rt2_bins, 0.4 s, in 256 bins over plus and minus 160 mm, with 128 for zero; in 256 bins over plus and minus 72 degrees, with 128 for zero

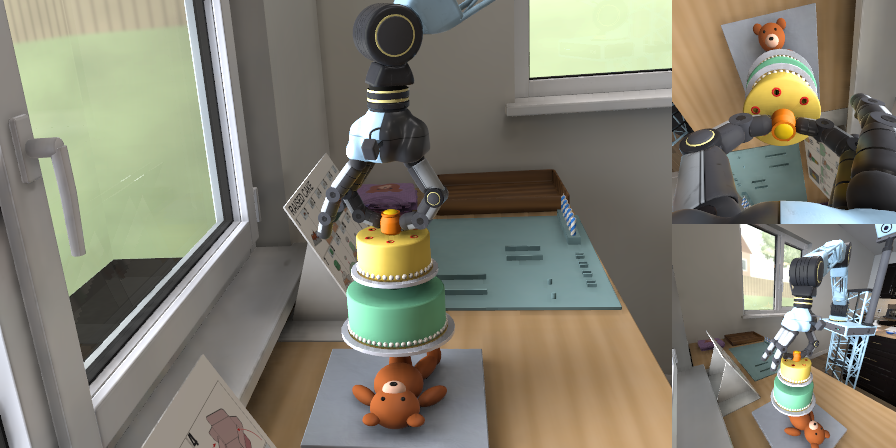R 700 554 1059, 4 1 -100, 99 13 4, 25, tips 0 -26 158, 30 95 176, 0 22 160, -30 108 170. Camera 235 1447 1398, 51 -81 -31, -86 -51 -9

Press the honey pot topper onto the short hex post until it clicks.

0 128 128 128 128 128 128 210 128 116 134 128 128 128 128 147 138 128 128 128
